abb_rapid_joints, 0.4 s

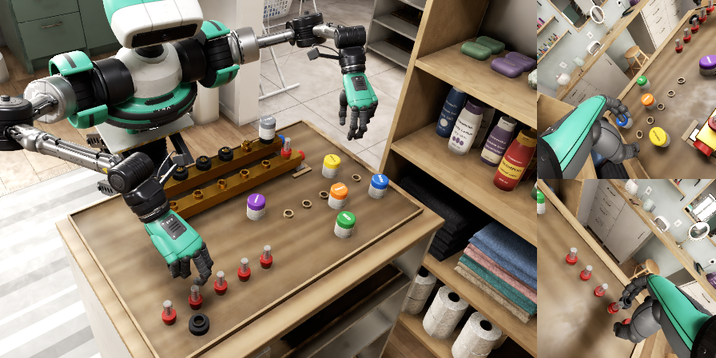R joints 134 44 -112 75 102 -57 12, 694 -230 968, -1 0 -100, 95 30 -1, 50, tips 15 14 124, 24 80 125, 6 79 125, -10 40 66, -22 39 60. L joints 135 70 -96 98 97 -73 11, 575 307 1023, 0 -1 -100, -94 33 0, 47, tips 15 -16 124, 24 -78 125, 6 -78 125, -10 -40 66, -21 -39 59. Torso joints 131. Base. Camera 1216 -487 1707, -57 49 -66, 60 80 6
T_ROB_R: MoveAbsJ [133.8,43.9,-111.8,75.0,102.2,-57.5,12.4], vmax, fine, tool0;
T_ROB_R: g_MoveTo 50.3;
T_ROB_R: Set_thumb [14.6,14.3,124.0];
T_ROB_R: Set_index [23.7,79.8,125.3];
T_ROB_R: Set_middle [6.0,79.5,124.9];
T_ROB_R: Set_ring [-10.4,39.9,66.1];
T_ROB_R: Set_little [-21.6,39.2,59.6];
T_ROB_L: MoveAbsJ [135.4,70.1,-95.5,98.4,97.0,-73.5,10.7], vmax, fine, tool0;
T_ROB_L: g_MoveTo 47.4;
T_ROB_L: Set_thumb [15.4,-15.6,124.2];
T_ROB_L: Set_index [23.9,-78.2,125.4];
T_ROB_L: Set_middle [6.3,-77.7,125.3];
T_ROB_L: Set_ring [-9.6,-40.3,65.9];
T_ROB_L: Set_little [-21.0,-39.2,59.5];
Set_torso [131.1];
Set_base [0.0,0.0,0.0];

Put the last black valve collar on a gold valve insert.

T_ROB_R: MoveAbsJ [125.2,34.0,-110.0,55.7,102.1,-54.9,9.5], vmax, fine, tool0;
T_ROB_R: g_MoveTo 50.4;
T_ROB_R: Set_thumb [14.8,14.1,123.9];
T_ROB_R: Set_index [23.9,80.0,125.0];
T_ROB_R: Set_middle [6.6,78.7,124.9];
T_ROB_R: Set_ring [-9.9,39.9,65.5];
T_ROB_R: Set_little [-21.1,39.0,59.2];
T_ROB_L: g_MoveTo 47.5;
T_ROB_L: Set_thumb [15.7,-15.5,124.1];
T_ROB_L: Set_index [23.9,-78.6,125.0];
T_ROB_L: Set_middle [6.2,-78.4,125.5];
T_ROB_L: Set_ring [-9.6,-40.3,65.7];
T_ROB_L: Set_little [-20.8,-39.3,59.5];
